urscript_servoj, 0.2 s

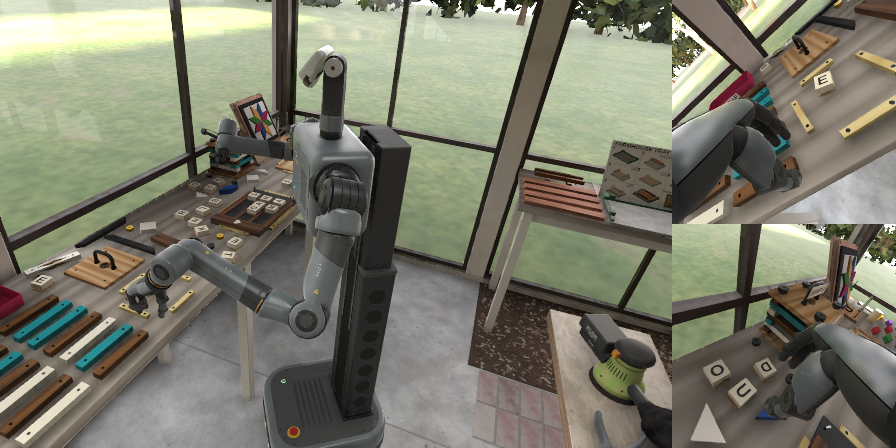R joints -26 53 27 102 20 -82 98, 338 -727 1005, 26 -7 -96, -26 -97 0, 54, tips 17 12 123, 27 82 125, 6 82 124, -13 40 67. L joints 13 24 -24 111 29 -74 0, 550 121 935, 0 0 -100, -81 59 0, 45, tips 17 -16 124, 26 -77 125, 6 -77 125, -13 -40 67. Torso joints 745. Base. Camera 361 1064 1744, -27 -82 -51, -96 27 8
servoj([-0.4499, 0.9237, 0.4732, 1.7798, 0.3556, -1.4311, 1.7160]) # right
rq_move(113) # right
set_thumb([0.017, 0.012, 0.123]) # right
set_index([0.027, 0.082, 0.125]) # right
set_middle([0.006, 0.082, 0.124]) # right
set_ring([-0.013, 0.040, 0.067]) # right
servoj([0.2247, 0.4190, -0.4175, 1.9459, 0.5084, -1.2907, -0.0029]) # left
rq_move(137) # left
set_thumb([0.017, -0.016, 0.124]) # left
set_index([0.026, -0.077, 0.125]) # left
set_middle([0.006, -0.077, 0.125]) # left
set_ring([-0.013, -0.040, 0.067]) # left
set_torso([0.745])
set_base([0.000, 0.000, 0.0000])

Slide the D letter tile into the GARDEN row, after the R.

servoj([-0.3623, 0.9084, 0.4067, 1.6488, 0.2796, -1.4400, 1.8387]) # right
rq_move(111) # right
set_middle([0.006, 0.082, 0.125]) # right
rq_move(136) # left
set_base([0.000, 0.000, 0.0002])
